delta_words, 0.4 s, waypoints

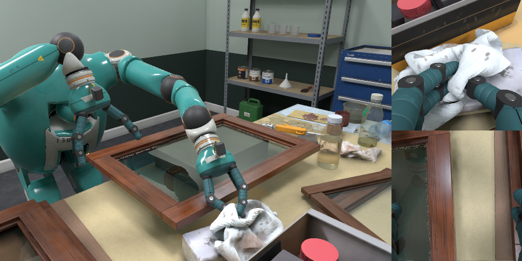R -198 309 679, 36 91 -22, -74 14 -66, 126, tips 0 -75 145, 12 73 147, -12 74 147. L 83 411 576, 34 62 -71, -94 18 -30, 0, tips 0 9 146, 12 -3 148, -12 -5 147. Camera 1304, 0 37 93, 100 0 0

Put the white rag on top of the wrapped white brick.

R right 0t500500500i500500500m500500500 L right 0 open 57t500529499i500467499m500467500
